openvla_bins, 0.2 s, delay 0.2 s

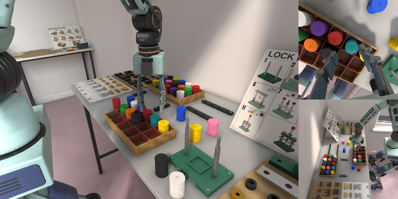R 9 21 649, 5 90 43, 98 4 -20, 56. Base. Camera 1184, -5 -90 -43

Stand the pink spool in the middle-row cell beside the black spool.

166 130 121 128 128 128 103 128 128 128
